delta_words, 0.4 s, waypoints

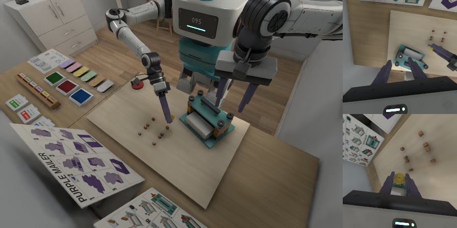R -43 581 398, 23 76 -61, -19 65 73, 38. L 162 391 314, 0 100 0, -94 0 35, 60. Base. Camera 681, -4 81 59, 100 5 0

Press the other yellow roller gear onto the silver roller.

R right 24 down 1 away 51 tipaway 7 cw 16 tipright 24 close 10 L right 0 tipaway 0
